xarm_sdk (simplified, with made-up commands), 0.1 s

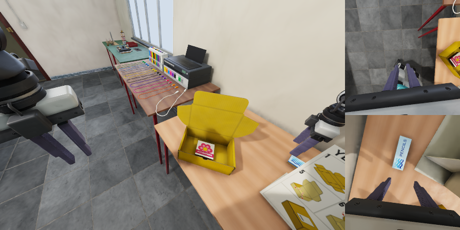R 463 -544 120, 0 0 -100, -73 69 0, 81. L 295 249 302, 0 0 -100, 63 -77 0, 26. Base. Camera 154 3 574, 74 3 -67, 4 -100 0
right.set_servo_cartesian([463.2, -543.5, 120.4, 179.7, 0.1, -133.4])
right.set_gripper_position(539)
left.set_servo_cartesian([294.9, 249.3, 302.3, 180.0, 0.1, 39.2])
left.set_gripper_position(175)
base.move(0.0, 0.0, 0.0)

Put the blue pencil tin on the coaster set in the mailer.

right.set_servo_cartesian([440.9, -587.3, 104.4, 180.1, -0.2, -137.4])
left.set_servo_cartesian([294.7, 249.2, 302.3, 180.0, 0.1, 39.2])
